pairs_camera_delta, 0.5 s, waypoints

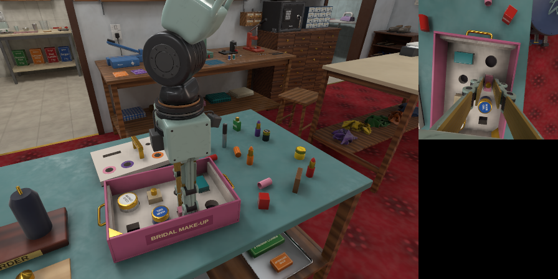R -53 152 585, 1 86 50, 37 47 -80, 30. Camera 478, 0 -86 -50

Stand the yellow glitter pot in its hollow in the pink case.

position x=+16 y=-50 z=-15 rotation rx=+0.1 ry=+0.3 rz=+0.4
